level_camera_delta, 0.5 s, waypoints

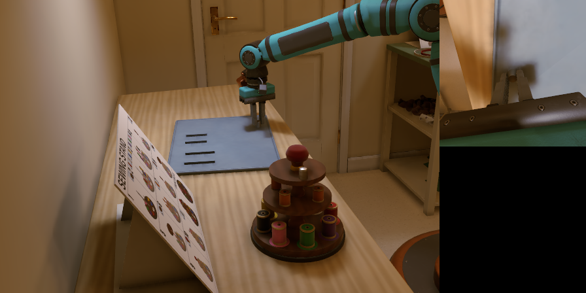R 95 566 1542, 0 100 -1, -93 0 -38, 16. Camera 601, -2 39 92, 100 6 0

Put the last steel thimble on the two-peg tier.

R509409321500500500496
